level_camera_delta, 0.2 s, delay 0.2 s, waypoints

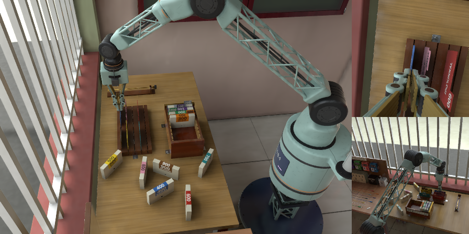R -258 1048 1175, 0 100 0, 99 0 14, 1. Base. Camera 1156, 2 69 72, 100 -2 0

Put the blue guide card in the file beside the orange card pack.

R500430500500500501499 B500500500
